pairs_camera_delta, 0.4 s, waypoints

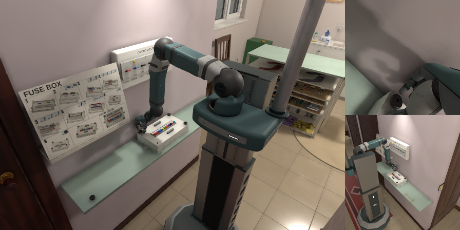R -199 96 1382, -7 79 61, -76 -44 48, 21, tips 15 21 124, 15 72 125, 7 43 74. Base. Camera 936, 3 -83 -56

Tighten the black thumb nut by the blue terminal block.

position x=-1 y=+1 z=-2 rotation rx=+16.5 ry=-12.1 rz=-19.4 thumb thumb_x=+0 thumb_y=-1 thumb_z=+0 index index_x=+0 index_y=+0 index_z=+0 middle middle_x=+0 middle_y=+0 middle_z=+0 | base forward=+0 left=+0 turn_left=+0.0
